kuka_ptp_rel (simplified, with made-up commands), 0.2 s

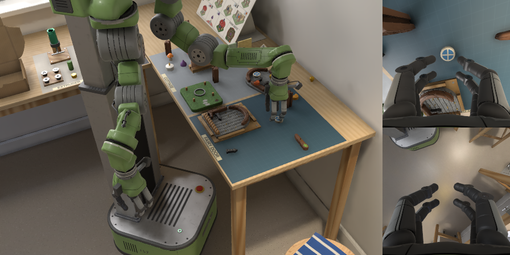R joints 66 -49 90 72 60 -148 9, 208 -478 888, 0 0 -100, 97 -24 0, 29, tips 18 -22 146, 18 23 147, -18 23 146, -18 -23 146. L joints -5 -15 62 55 132 134 -107, 476 156 799, -5 -2 -100, 46 -89 0, 41, tips 18 29 146, 18 -28 147, -18 -28 146, -18 29 147. Torso joints 681. Base. Camera 726 -1140 1915, -32 67 -67, 93 37 -7

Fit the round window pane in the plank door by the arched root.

R: GRIP(29.5)
L: PTP_REL {A1 -0.25, A2 1.11, A3 -2.59, A4 -0.07, A5 1.64, A6 -2.49, A7 1.48}
L: GRIP(41.6)
